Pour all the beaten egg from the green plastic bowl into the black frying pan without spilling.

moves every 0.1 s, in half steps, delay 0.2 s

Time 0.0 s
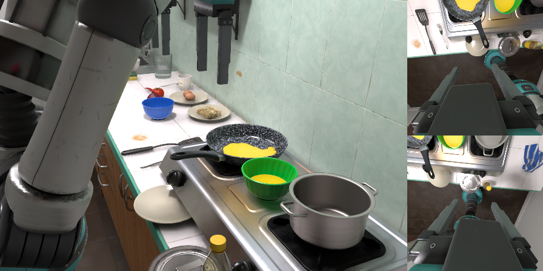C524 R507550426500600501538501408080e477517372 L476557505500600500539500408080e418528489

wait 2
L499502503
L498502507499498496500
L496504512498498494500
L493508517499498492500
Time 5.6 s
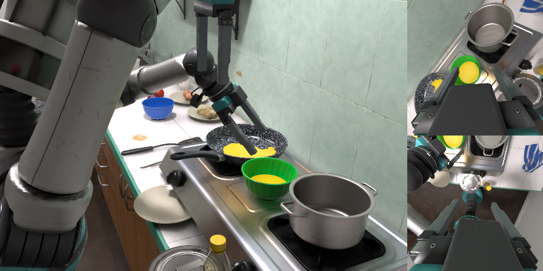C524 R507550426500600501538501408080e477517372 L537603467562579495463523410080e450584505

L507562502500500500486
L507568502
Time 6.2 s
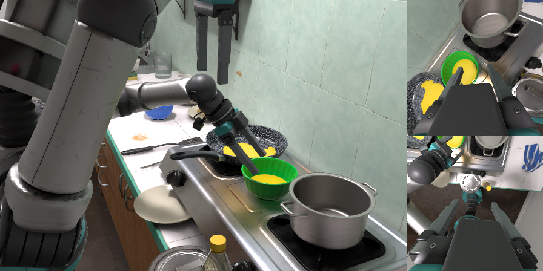C524 R507550426500600501538501408080e477517372 L540621468562579495463523410050e448593505

L518554502500500500488
L518546504
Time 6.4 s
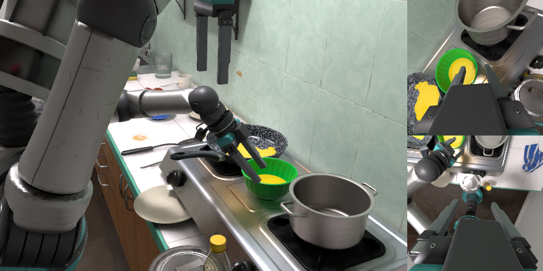C524 R507550426500600501538501408080e477517372 L542629468561579495463523410036e448597505

L516538505502500499497e503508497
L511530502e503506497
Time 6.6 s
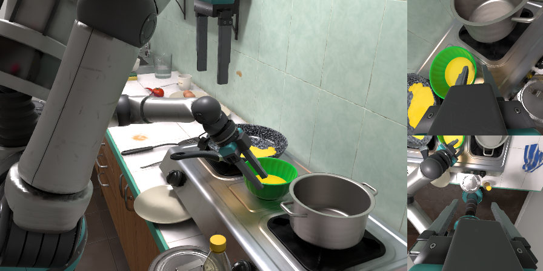C524 R507550426500600501538501408080e477517372 L543634469561579495463523410029e449599504

L507520502
L504512501
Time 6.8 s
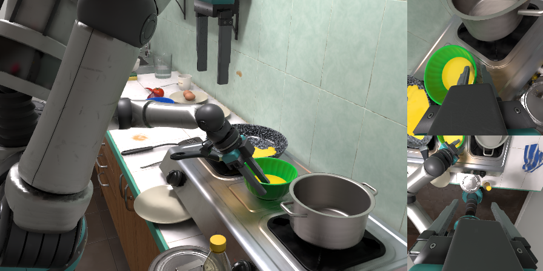C524 R507550426500600501538501408080e477517372 L545638469561579496463524410026e449600503

hold
L500502500
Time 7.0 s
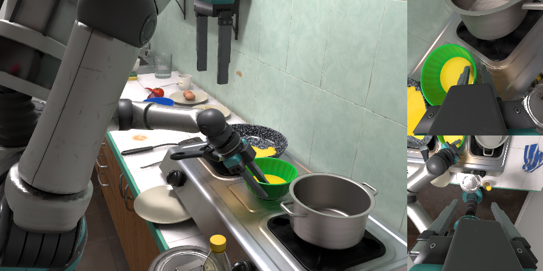C524 R507550426500600501538501408080e477517372 L546640469562579496463524410026e449600503

L498500501500500500474
hold
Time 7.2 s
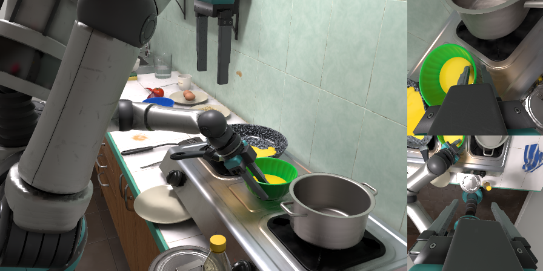C524 R507550426500600501538501408080e477517372 L546640469562579496463524410026e449600503

hold
hold
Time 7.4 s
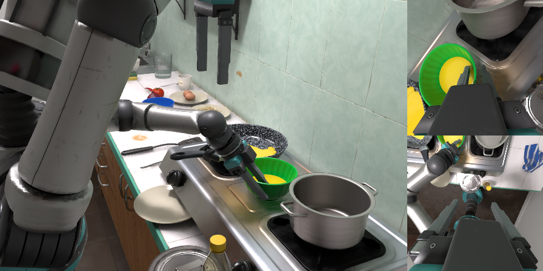C524 R507550426500600501538501408080e477517372 L546640469562579496463524410017e449600503

hold
hold
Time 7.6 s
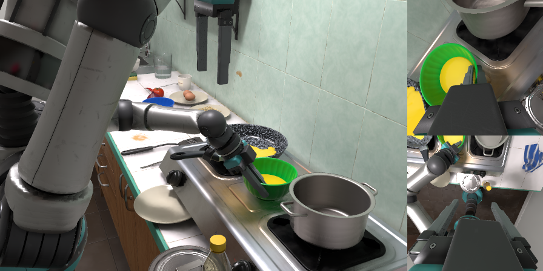C524 R507550426500600501538501408080e477517372 L546640469562579496463524410006e449600503

hold
hold
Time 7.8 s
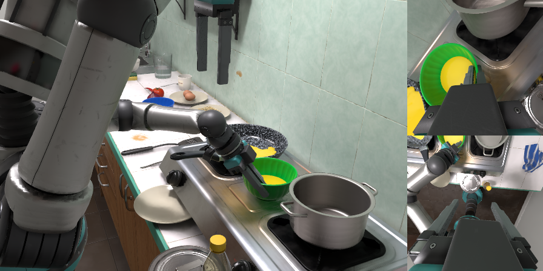C524 R507550426500600501538501408080e477517372 L546640469562579496463524410006e449600503

L500490500
L500476500
